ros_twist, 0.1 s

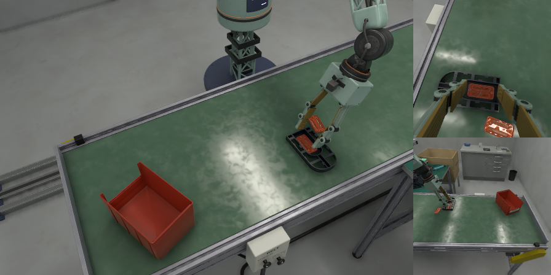R 942 -275 814, -3 -42 -91, -100 0 3, 82. Base. Camera 1517 -876 1719, -60 24 -76, 43 90 -6

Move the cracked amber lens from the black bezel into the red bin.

twist: {linear: {x: 0.000, y: 0.000, z: 0.000}, angular: {x: 0.00, y: 0.00, z: 0.00}}
gripper: {position: 0.081}
cmd_vel: {linear: {x: 0.000, y: 0.000}, angular: {z: 0.00}}
